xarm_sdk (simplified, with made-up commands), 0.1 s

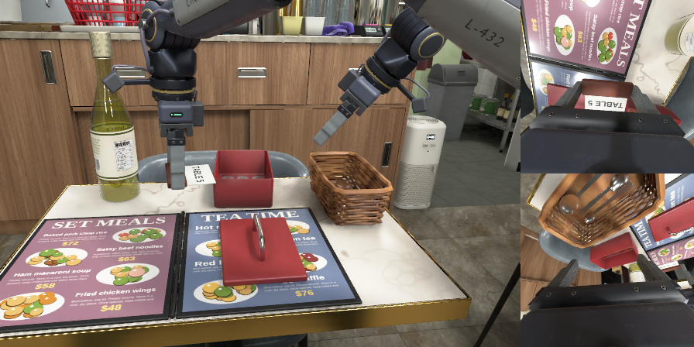R 541 123 964, 52 28 -81, -48 88 0, 110. L 609 417 926, 1 4 -100, 93 -38 0, 91. Camera 64 668 1163, 73 -57 -38, -61 -79 2
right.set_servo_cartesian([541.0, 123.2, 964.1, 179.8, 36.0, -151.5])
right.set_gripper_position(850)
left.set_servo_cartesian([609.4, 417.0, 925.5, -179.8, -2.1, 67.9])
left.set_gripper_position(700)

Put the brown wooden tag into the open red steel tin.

right.set_servo_cartesian([540.9, 123.2, 964.3, 179.8, 36.0, -151.4])
left.set_servo_cartesian([632.8, 367.6, 925.8, -180.0, -2.2, 64.0])
left.set_gripper_position(657)
